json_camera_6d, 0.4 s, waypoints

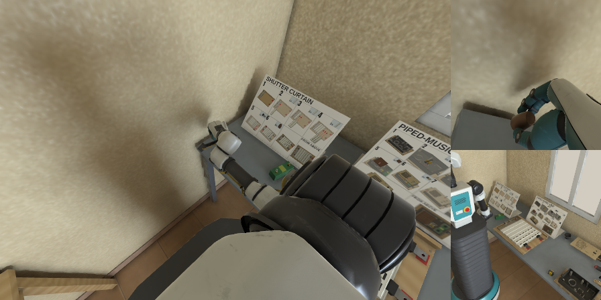R -57 -69 876, -12 26 96, -33 -92 21, 19, tips 16 29 124, 24 64 126, 6 63 125, -10 43 56, -22 42 51. Base. Head -42 54. Camera 1542, 0 -58 -81
{"arm": {"position": [-0.057, -0.069, 0.876], "rotation": [-0.937, 0.290, -0.197, -0.330, -0.920, 0.212], "gripper": 0.019, "thumb": [0.016, 0.029, 0.124], "index": [0.024, 0.064, 0.126], "middle": [0.006, 0.063, 0.125], "ring": [-0.010, 0.043, 0.056], "little": [-0.022, 0.042, 0.051]}, "base": [0.000, 0.000, 0.000], "head": [-0.732, 0.944]}

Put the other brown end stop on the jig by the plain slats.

{"arm": {"position": [-0.030, -0.059, 0.844], "rotation": [-0.694, 0.665, -0.276, -0.712, -0.691, 0.126], "gripper": 0.004, "thumb": [0.017, 0.044, 0.120], "index": [0.022, 0.056, 0.123], "middle": [0.006, 0.056, 0.122], "ring": [-0.010, 0.043, 0.056], "little": [-0.021, 0.042, 0.051]}, "base": [0.000, 0.000, 0.001], "head": [-0.731, 0.944]}
